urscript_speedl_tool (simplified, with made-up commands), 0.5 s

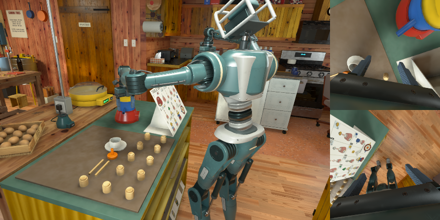R 289 191 1390, 0 100 0, 83 0 56, 110. L -216 407 1087, -1 100 0, 78 1 63, 75. Base. Camera 566, 1 36 93, 100 -3 0

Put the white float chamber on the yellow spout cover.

right: speedl(in_tool([0.000, 0.000, 0.000, 0.00, 0.00, 0.00]), a=5)
right: rq_move(0)
left: speedl(in_tool([-0.125, -0.138, 0.089, 0.00, -0.02, -0.71]), a=5)
left: rq_move(80)
set_base([0.000, 0.000, 0.000])
